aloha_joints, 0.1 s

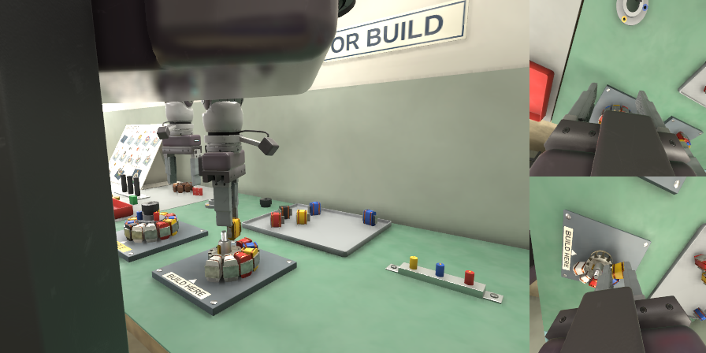R joints -27 40 41 107 -1 -8 -55, 294 -71 89, -1 0 -100, 99 -13 -1, 23. L joints -10 66 20 54 0 41 -9, 562 106 110, 0 0 -100, -32 -95 0, 71. Torso joints 852. Base. Camera -258 -197 259, 98 10 -17, 9 -100 -2
[-0.166, 1.144, 0.354, 0.934, -0.005, 0.713, -0.155, 0.76, -0.466, 0.704, 0.716, 1.864, -0.019, -0.138, -0.952, 0.24, 0.852, 0.000, 0.000, 0.000]

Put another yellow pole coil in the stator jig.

[-0.166, 1.144, 0.354, 0.934, -0.005, 0.713, -0.155, 0.76, -0.465, 0.724, 0.719, 1.847, -0.021, -0.145, -0.956, 0.15, 0.852, 0.000, 0.000, 0.000]
